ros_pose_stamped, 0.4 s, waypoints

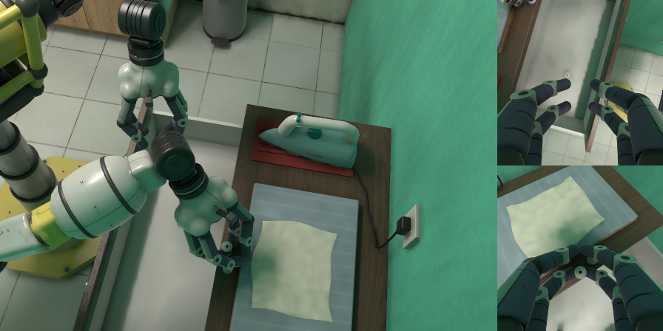R 878 201 228, 55 3 -83, 6 -100 0, 4, tips 29 -16 235, 29 13 235, -29 21 235, -29 -20 235. L 507 278 269, 27 -23 -94, -65 -76 0, 42, tips 29 34 235, 29 -33 235, -29 -34 235, -29 34 234. Camera 1112 -114 1463, -27 37 -89, 72 69 7
right_pose: {position: {x: 0.8775, y: 0.2007, z: 0.2282}, orientation: {x: -0.957, y: -0.028, z: -0.290, w: 0.010}}
right_gripper: {position: 0.0038}
right_thumb: {thumb_x: 0.0295, thumb_y: -0.0162, thumb_z: 0.2346}
right_index: {index_x: 0.0295, index_y: 0.0132, index_z: 0.2347}
right_middle: {middle_x: -0.0295, middle_y: 0.0205, middle_z: 0.2350}
right_ring: {ring_x: -0.0295, ring_y: -0.0198, ring_z: 0.2349}
left_pose: {position: {x: 0.5068, y: 0.2778, z: 0.2688}, orientation: {x: 0.923, y: -0.341, z: 0.167, w: 0.062}}
left_gripper: {position: 0.0419}
left_thumb: {thumb_x: 0.0294, thumb_y: 0.0341, thumb_z: 0.2347}
left_index: {index_x: 0.0295, index_y: -0.0334, index_z: 0.2348}
left_middle: {middle_x: -0.0295, middle_y: -0.0337, middle_z: 0.2345}
left_ring: {ring_x: -0.0295, ring_y: 0.0338, ring_z: 0.2345}

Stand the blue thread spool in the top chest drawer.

right_pose: {position: {x: 0.8764, y: 0.2005, z: 0.2354}, orientation: {x: -0.957, y: -0.028, z: -0.290, w: 0.010}}
right_gripper: {position: 0.0000}
right_thumb: {thumb_x: 0.0295, thumb_y: -0.0105, thumb_z: 0.2334}
right_index: {index_x: 0.0295, index_y: 0.0069, index_z: 0.2329}
right_middle: {middle_x: -0.0295, middle_y: 0.0157, middle_z: 0.2329}
right_ring: {ring_x: -0.0295, ring_y: -0.0148, ring_z: 0.2329}
left_pose: {position: {x: 0.5068, y: 0.2776, z: 0.2689}, orientation: {x: 0.923, y: -0.341, z: 0.167, w: 0.062}}
left_gripper: {position: 0.0416}
left_thumb: {thumb_x: 0.0294, thumb_y: 0.0339, thumb_z: 0.2347}
left_index: {index_x: 0.0295, index_y: -0.0333, index_z: 0.2349}
left_middle: {middle_x: -0.0295, middle_y: -0.0332, middle_z: 0.2344}
left_ring: {ring_x: -0.0295, ring_y: 0.0339, ring_z: 0.2344}
